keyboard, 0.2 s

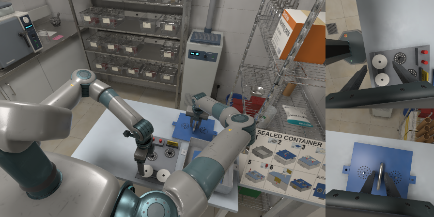R 223 875 800, 5 98 20, 96 1 -29, 34. L -72 828 491, 0 100 0, 25 0 97, 95. Base. Camera 912, 1 68 74, 100 -2 0

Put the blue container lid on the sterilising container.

-
